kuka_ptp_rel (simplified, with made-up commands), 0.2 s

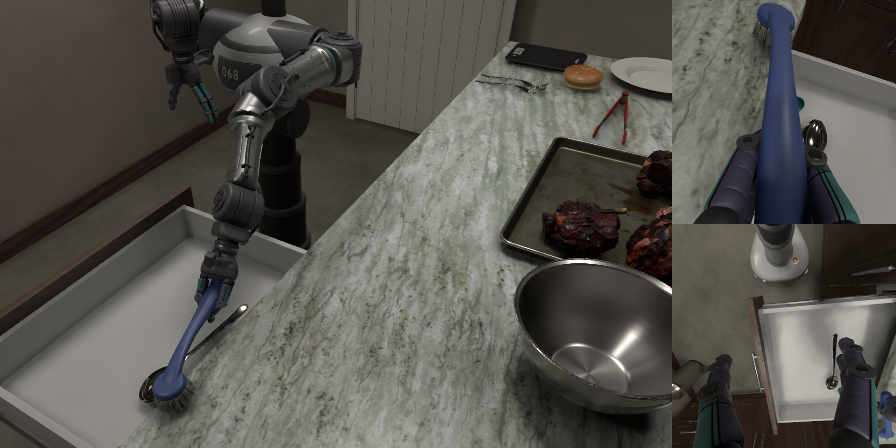R joints 148 0 52 97 -27 -65 -30, 276 11 173, 0 0 -100, 0 100 0, 83, tips 0 -50 96, 8 49 97, -8 49 97. L joints 98 -6 -38 48 85 -20 46, 573 269 23, 72 12 -69, 22 -97 7, 0, tips 0 -8 91, 8 3 95, -8 10 92. Torso joints 359. Camera 990 727 632, -70 -40 -60, -50 87 0

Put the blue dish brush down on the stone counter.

L: SET_middle({middle_x 0.0, middle_y 0.2, middle_z -1.5})
